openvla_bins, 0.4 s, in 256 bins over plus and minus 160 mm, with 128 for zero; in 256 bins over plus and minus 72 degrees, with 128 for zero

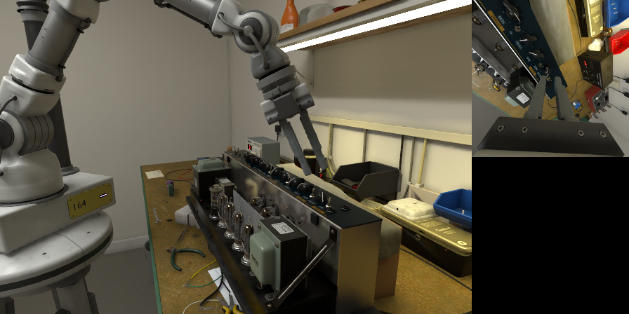R 137 14 502, 42 89 14, 87 -36 -32, 18. Camera 404, -3 -97 -23

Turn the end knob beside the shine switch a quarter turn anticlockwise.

133 135 126 127 125 133 56
